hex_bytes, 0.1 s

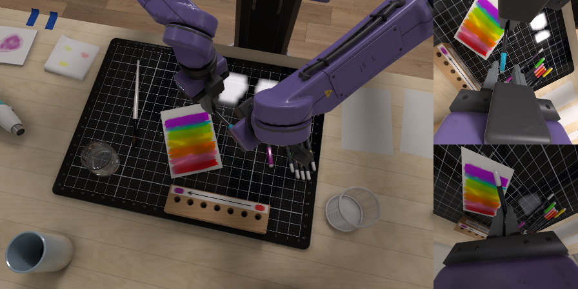R -28 622 320, 11 99 -12, 73 0 68, 8. L 44 599 250, -19 94 29, 77 -4 64, 32. Base. Camera 1499, -2 94 34, 100 2 0

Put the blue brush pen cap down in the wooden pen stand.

7DD7D97E98288267C0FFF79D88083B74D847869A50800800800
